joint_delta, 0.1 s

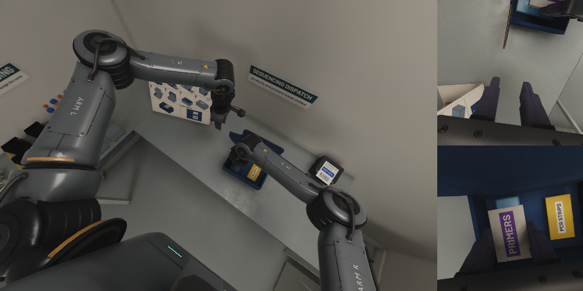R joints 67 1 -99 76 -69 -37 -19, 473 57 913, 30 0 -95, 0 -100 0, 49. L joints 98 33 -114 90 -70 7 -123, 529 218 1053, 0 0 -100, -100 -1 0, 32. Torso joints 557. Base. Camera 209 31 1665, 33 20 -92, 53 -85 0

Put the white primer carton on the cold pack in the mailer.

R494492496480513498495499 L500500500500500500499500 B500500500
